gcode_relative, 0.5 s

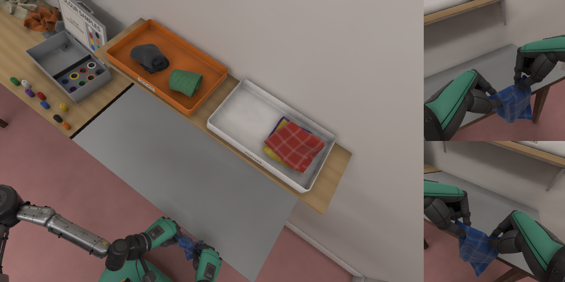R 444 -38 131, 11 40 -91, 98 8 16, 0, tips 15 39 125, 17 53 126, 7 45 63, -10 43 56, -22 42 51. L 435 34 131, 11 -40 -91, -99 6 -15, 0, tips 15 -38 125, 17 -53 126, 7 -45 63, -10 -43 56, -22 -42 51. Base. Camera 442 16 978, 38 15 -91, 58 -81 11

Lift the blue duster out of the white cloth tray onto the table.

T1 G91 G1 X-4.8 Y0.3 Z-24.1 A0.0 B0.5 C0.0 S0.0
T2 G91 G1 X-5.2 Y-0.1 Z-24.9 A0.0 B0.4 C0.0 S0.0
